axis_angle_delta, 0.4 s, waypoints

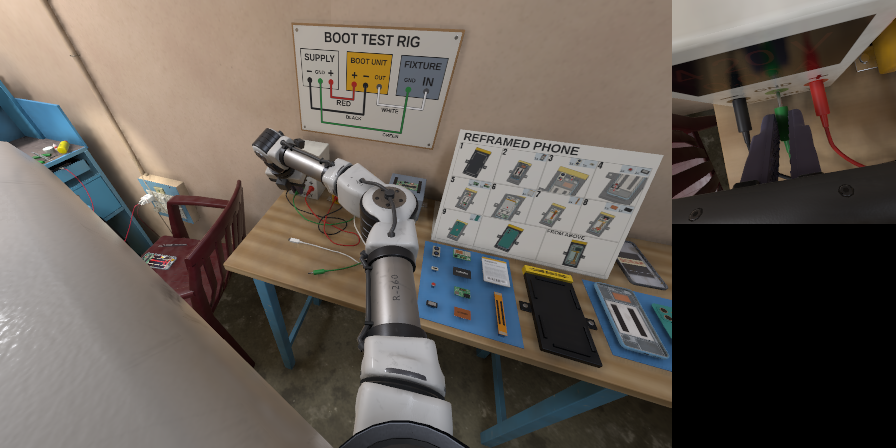R 715 566 54, 45 13 -88, 30 -95 1, 10. Base. Camera 236 50 544, 59 44 -68, 60 -80 0

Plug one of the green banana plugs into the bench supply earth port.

position: 1.5 0.2 0.0; rotation: 0.41 -0.91 -0.11 1.0; gripper: 0.0
base: 0.0 0.0 0.0
